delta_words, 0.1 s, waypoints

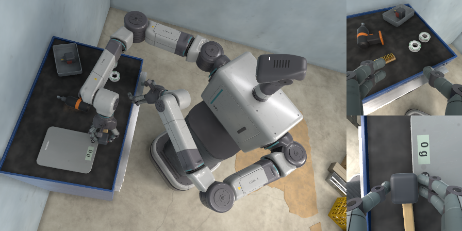R -58 1093 301, -5 94 -34, -99 0 14, 42, tips 0 -30 145, 12 30 146, -12 30 146. L 70 996 497, -61 66 43, 58 0 81, 64, tips 0 41 145, 12 -40 146, -12 -40 146. Camera 1142, 21 91 36, 97 -23 0

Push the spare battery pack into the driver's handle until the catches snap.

R up 40 away 10 cw 1 close 15t500508498i500494499m500493498 L near 1 tipaway 0 open 1t500499500i500500500m500500500
